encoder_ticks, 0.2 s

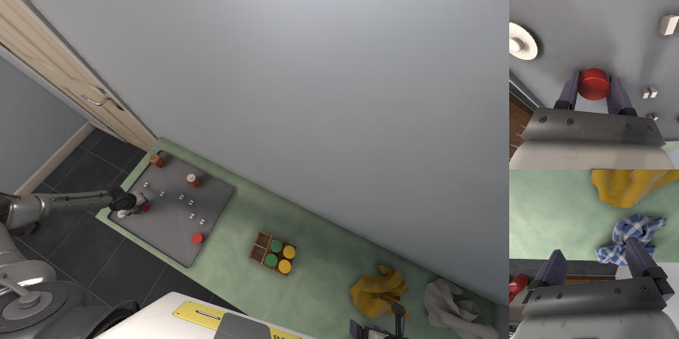R joints -6 91 -82 136 2 -45 88, 50 -400 169, 0 0 -100, 0 -100 0, 94. L joints 27 74 -95 85 67 -25 83, 225 556 25, 0 0 -100, 84 -54 0, 46. Torso joints 580. Base. Head 15 69. Camera 214 15 883, 35 9 -93, 26 -97 0
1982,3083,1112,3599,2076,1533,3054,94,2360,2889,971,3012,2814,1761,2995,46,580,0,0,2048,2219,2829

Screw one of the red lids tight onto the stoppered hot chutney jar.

1982,3083,1112,3599,2076,1532,3054,94,2367,2911,978,3045,2803,1744,3008,36,580,0,0,2048,2220,2829
